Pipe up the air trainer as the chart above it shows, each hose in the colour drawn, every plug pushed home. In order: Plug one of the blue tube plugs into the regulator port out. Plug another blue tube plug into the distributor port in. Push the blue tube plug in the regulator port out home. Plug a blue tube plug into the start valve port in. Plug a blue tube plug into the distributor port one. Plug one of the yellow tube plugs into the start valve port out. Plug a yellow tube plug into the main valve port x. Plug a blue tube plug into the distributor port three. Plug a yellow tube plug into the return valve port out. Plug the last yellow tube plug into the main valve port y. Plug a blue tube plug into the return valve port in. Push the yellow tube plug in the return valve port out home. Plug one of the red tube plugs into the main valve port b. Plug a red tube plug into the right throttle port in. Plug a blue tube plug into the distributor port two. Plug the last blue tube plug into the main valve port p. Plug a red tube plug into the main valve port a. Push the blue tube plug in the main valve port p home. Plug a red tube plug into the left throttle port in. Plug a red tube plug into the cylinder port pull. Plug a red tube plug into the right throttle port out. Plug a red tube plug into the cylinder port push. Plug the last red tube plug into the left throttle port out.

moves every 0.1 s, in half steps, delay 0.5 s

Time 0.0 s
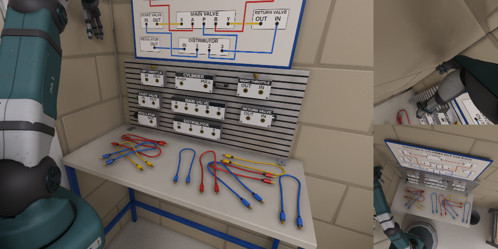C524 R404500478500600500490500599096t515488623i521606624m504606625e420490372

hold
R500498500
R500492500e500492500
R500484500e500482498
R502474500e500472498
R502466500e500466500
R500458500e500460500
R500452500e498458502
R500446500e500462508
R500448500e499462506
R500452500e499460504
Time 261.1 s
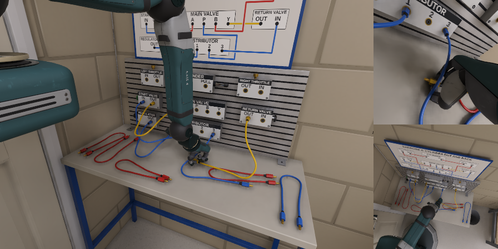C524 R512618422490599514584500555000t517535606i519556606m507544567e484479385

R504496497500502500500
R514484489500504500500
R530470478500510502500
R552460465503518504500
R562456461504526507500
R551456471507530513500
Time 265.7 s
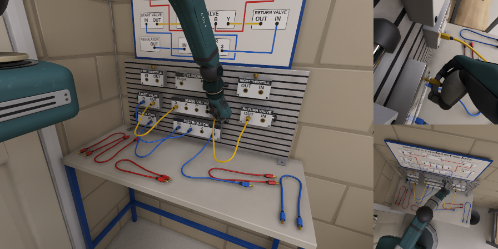C524 R531577446478574564571557459000t517535606i519556606m507545563e480455382

R507490513
R507492515
R507492517
R508492519
R508492521i504480486
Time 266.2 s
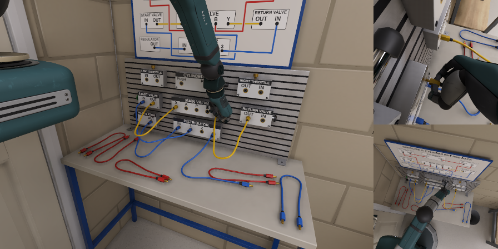C524 R531576446477574563571557459000t517535606i519557607m507545563e480454381

R511492522
R511494522
R508492519i504481487
hold
hold
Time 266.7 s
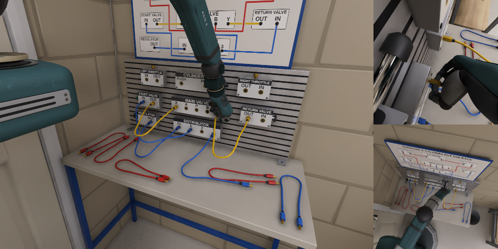C524 R532575448477574564571557459000t516536606i518557608m507545563e480456382

hold
R506494511
R503496505
R500498500
R499498496
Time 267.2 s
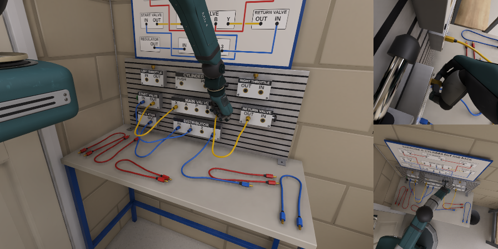C524 R532576449477574564571557459000t514536605i518557607m507545563e480456382

R499498496
R499498496500500500500
hold
hold
Rt502511494i502489494
R501496496t499500500i500499500
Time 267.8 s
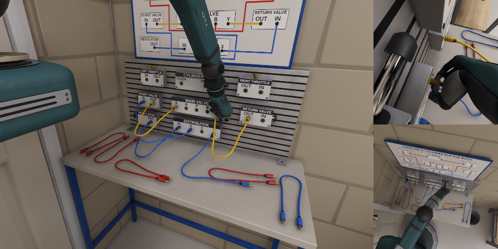C524 R532576448478574564571557459000t516536606i519557607m507545563e480456382

R504488487500502500500t500498500i500502500
R504480477500504500500t500500499i500501500
R498476458500506500500t500498500i500502499
R489478445500506500500t500500499i500500499
R482482440500506500500t500493501i499508499m500499504
R482484442500504500500t501494501i499507500m500498507
R488490462t501495501m500498507
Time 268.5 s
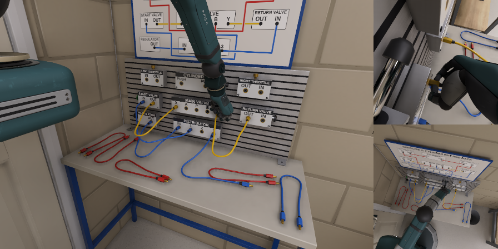C524 R533574446478574564571557458003t516534606i518559608m507545563e480453381

Rt501498500m500500506
Rm500501505
hold
hold
hold
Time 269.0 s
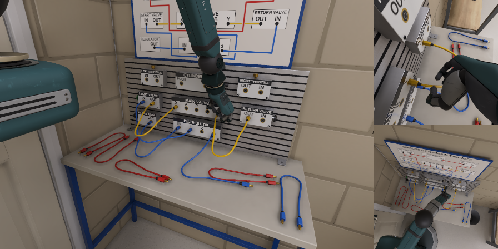C524 R529569432482574565569557455011t516528607i517566607m507543569e479443375

R504490471498488492500
R509480443496476482500
R510474429494470479500
R508474429493468477500
R507476431491470477500
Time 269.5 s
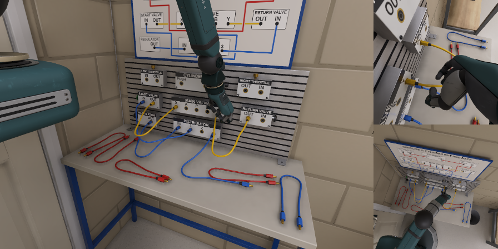C524 R529569432481574565569557455013t517527607i517566608m507544574e479443375

R507476433489470476500
R507476431489470476500
R507476431487472476500
R507476433485474476500
R507476433485474476500
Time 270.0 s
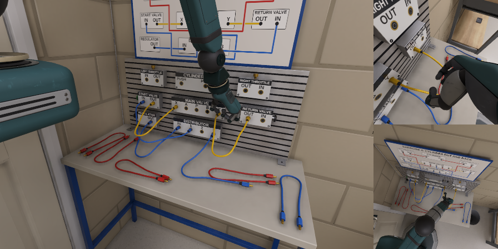C524 R531563416481581556587540472013t517527607i517566608m507544574e480434365

R507476433483474477500
R507476433483476477500
R505478434481476477500
R505478434479476476500
R506478436479478476500
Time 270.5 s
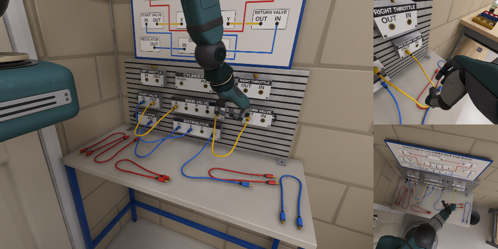C524 R533557397487590541598517493013t517527607i517566608m507544574e479426356

R506482440477478478500
R507490445477478478500
R507502454475478478500
R509512464476476480500
R509524474476476482500
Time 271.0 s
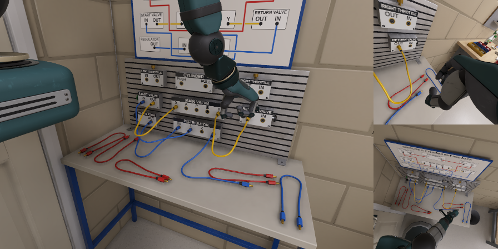C524 R535552381499597525599498512013t517527607i517566608m507544574e477421348

R509536486476476482500
R509546494476474484500
R509558504476474484500
R510566510476472484500
R511570514476472484500
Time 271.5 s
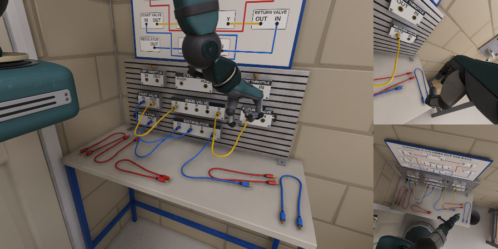C524 R537553368516599504592484536013t517527607i517566608m507544574e479421343

R511570516476474484500
R511570514478474484500
R509570515476474484500
R509570516476474484500
R509572516476474484500
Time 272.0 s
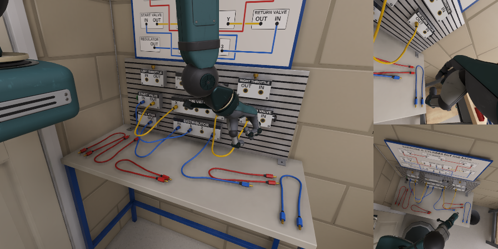C524 R541568369531594488577482561013t517527607i517566608m507544574e490435349

R511572516476474482500
R511572516476474482500
R513572524481476485500
R514570532485480489500
R516564540493486493500
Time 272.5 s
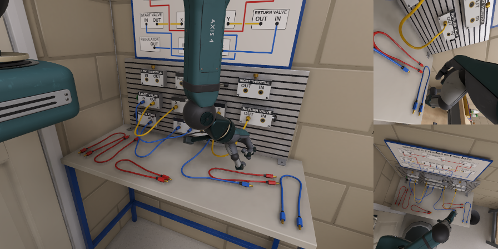C524 R544586372548585478558488581013t517527607i517566608m507544574e499455355

R517554544497490496500
R510530531
R503510514
hold
hold
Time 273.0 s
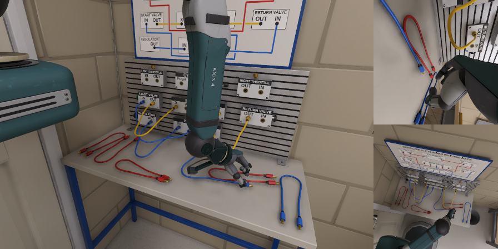C524 R549604378562575476541496591013t517527607i517566608m507544574e501475361

hold
hold
hold
R500498502
hold
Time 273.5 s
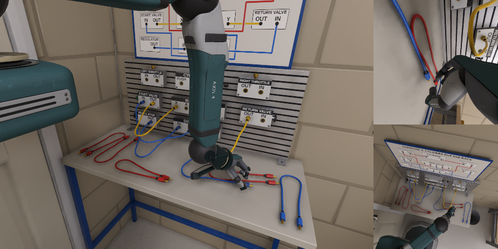C524 R551608382563575477539496592013t517527607i517566608m507544574e501480362

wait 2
R505514513499496496500
R511528526499494494500
R511532526499494494500
R506528519499494496500
R502522510
R499518504
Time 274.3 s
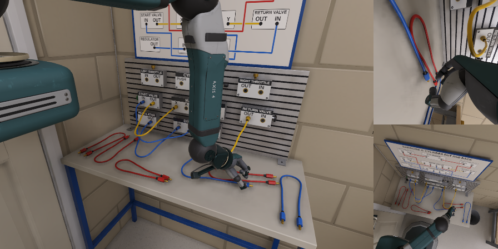C524 R551609384563574478538496593013t517527607i517566608m507544574e501481363

R500510502
R498506500500500500500
hold
Ri500501501
Rt501505500i501496501
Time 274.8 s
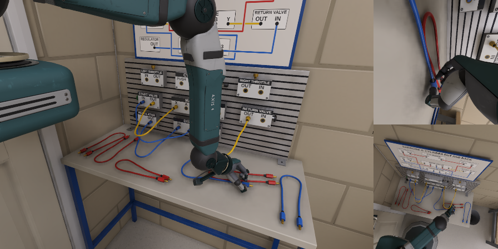C524 R553616388567572479534495594013t517527607i517566607m507544574e500489364

hold
Ri501496501
R498506498t500503500i501495500
Ri501495500
Rt500502500i501494500
Rt500502499i500499499
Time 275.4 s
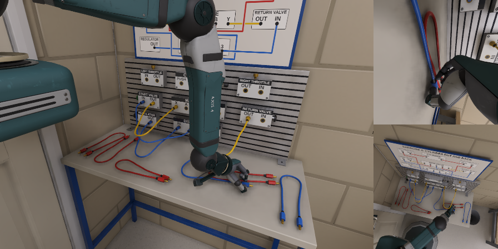C524 R553616388567572480534494594009t518530607i518564608m507544574e500490365

Rt500502500
R498508492t500502500
Rt500502500
R497506496t500502500i500499500
Rt500502500i500499500
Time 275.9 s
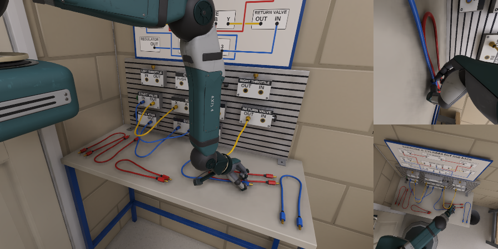C524 R553615389567572480534494594004t518534607i518562609m507544574e500489365

Rt500500499i500497499
Rt501506496i502491496m500500498
Rt502513491i503484491m500500497
Rt502517489i504481489m500500497
Rt502517489m500500497
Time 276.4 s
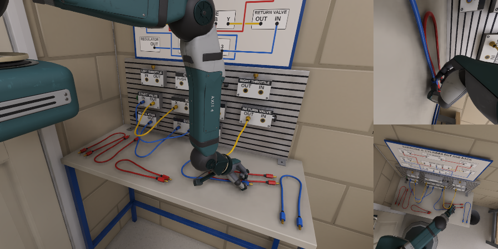C524 R553616388567572480534494594002t518536607i518564608m507544574e500489365

Rm500500497
Ri504480488m500500497
Rm500500497
Rm500500497
R500500500500500500500
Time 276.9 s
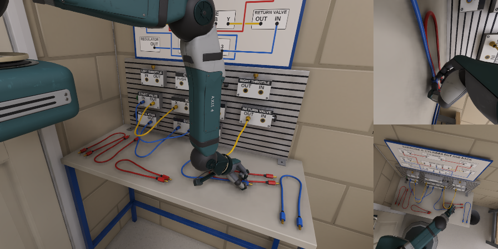C524 R553616388567572480534494594001t518538605i518563608m507544571e500489365

Rm500500497
hold
hold
R500500500500500500500t503518488m500501498
hold
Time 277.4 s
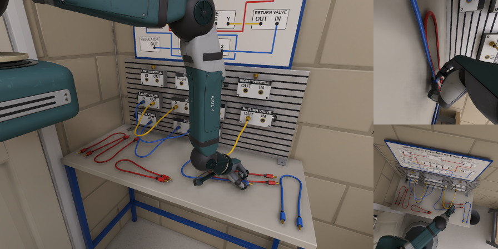C524 R553615388567572480534494594000t518538605i518563608m507544566e500489365

hold
hold
Ri503480487
R500504498t502515490i503482489m500500501
R497508496498500500500t501505497i501490495m500499505
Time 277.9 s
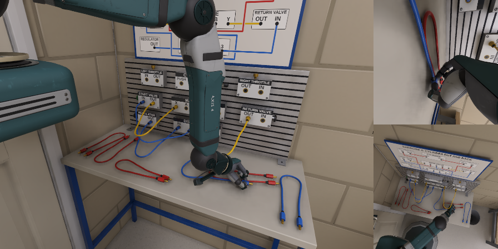C524 R553615389567572480534494594001t518538606i519563608m507545563e500489365

R497508496t500495500i500500498m499501508
Rt500491502i500503500m500499510
R497506496498500502500t500490503
Rt499493501i499503501m500499504
Rt500498500i500503501
Rt500500499
hold
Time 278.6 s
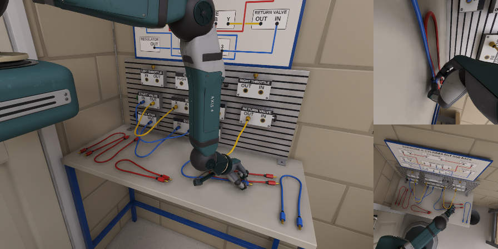C524 R553615389567571480534494594001t518537605i518562608m506544567e500490365

R498502500
hold
R498502500i500502501
Rt500505500i500496501
hold
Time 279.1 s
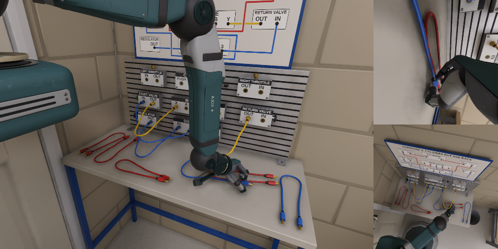C524 R553616388567572480534494594011t518528607i518565607m506543574e500489364

Ri501495500
Ri501494500
Rt500501500i501494499
Rt500501500i500499499
Rt500500499i501496498
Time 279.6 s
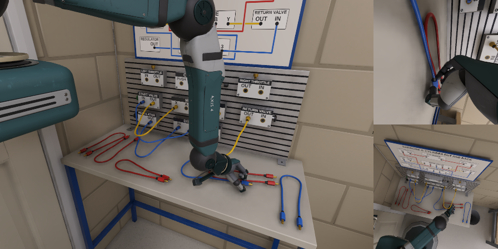C524 R552616388567572480534495594010t518529607i517566608m506543574e500489365

Rt501507496i502490495m500500498
Rt500503500i501495500m500500501
Rt500500501i500499500m500500501
Rt501507497i502492496m500500499
Rt502515491i503484490m500500497
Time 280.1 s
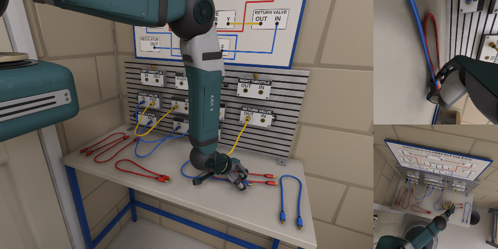C524 R553615389567572480534494594003t518534607i518562608m506543574e499489365

Rt502519487i504480487
Rm500500497
Rt502519487m500500497
Rm500500497
Rm500500497
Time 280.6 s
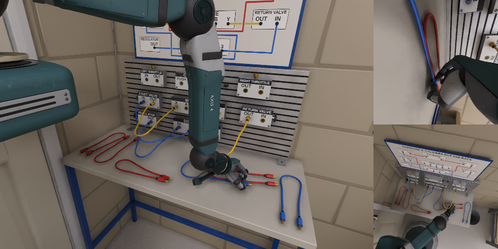C524 R552615389567572480534494594001t518535606i518560608m506543574e499489365

R497502495t502519487m500500497
R493488485498500500500
R488470472496502499500m500500497
R483448454493502497500
R483440444487500498500t501516490i503484490m500501498
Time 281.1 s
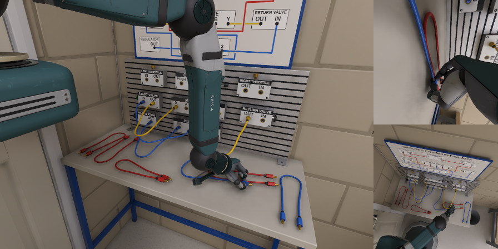C524 R553615389567572480534494594001t518536606i519560608m506543568e499489365

R504442458477492496500t501514492i502487493m500501498
R524454479471486496500t498499503i499499504m500500510
R523474491481490498500t499501503
Rt499502499i500498500
Rt502512493i503489493m500501500
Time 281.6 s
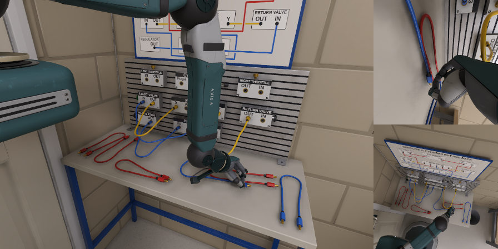C524 R549608382567571477535498594000t519542603i520552604m506544564e501478362

Rt503517488i504484488m500500497
R499504504503502504500t502515490i503486490m500500498
R498510513510508510500t501508494i502494495
R498518521516514517500t500496499i500505499m500500502
R498520523518518521500t499490501i498511501m500500503
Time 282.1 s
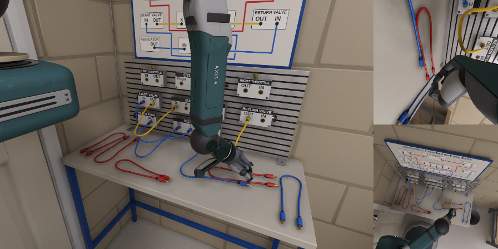C524 R552600377570566472528511595000t518541607i519553608m506543573e501471360

R499520525518518521500t500487501i497511502m500500503
R499520525518518521500t500490503i498510502
R497522525518520521500t500492501i498508501
R497522525518520521500i498505500
R498518521514516518500
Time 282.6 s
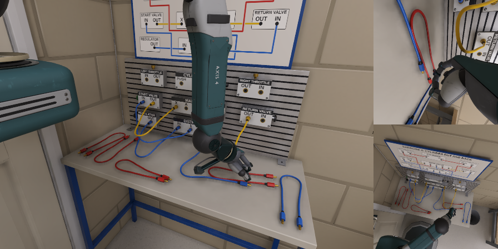C524 R552603380562573473534506594000t518541605i522553606m507543572e501472361

R498508513508510509500
Rt500501500i500499500
hold
hold
R501514504500498500500
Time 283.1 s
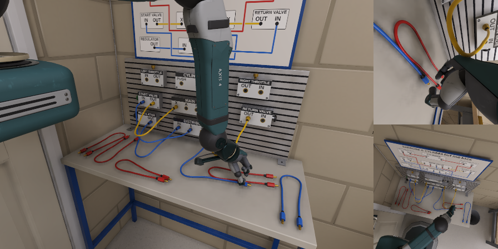C524 R551609387541588477551499586013t518527607i517567608m506543574e500475363

R504528507
R504532507
R501526506
R498516498
R496506491
R493504485500502500500
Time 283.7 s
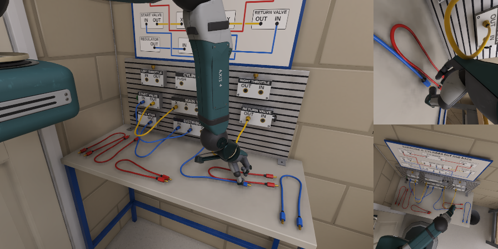C524 R551611388540589478552498586012t518528607i517567608m506543574e500478364

R495504483
R494504481500502500500
R495506483i500499500
R495508487500502502500
R496510493
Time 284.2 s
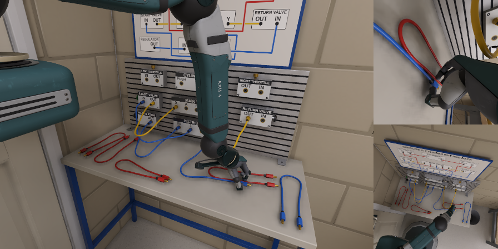C524 R550616387540589478552498586012t518528607i517567608m506543574e500482364

R499510494
hold
Ri500498501
hold
R497508495
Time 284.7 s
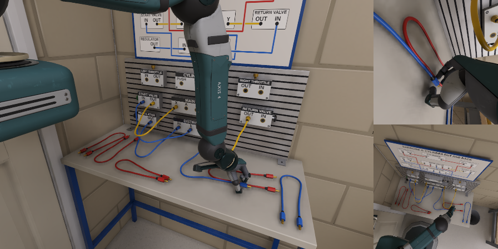C524 R549616385540589477553498585013t518528607i517568607m506543574e501482363

R497500496
R499494496i500497501
R498496490498500500500
R497498484
R494498479500502500500i500501500
R493498477500504500500
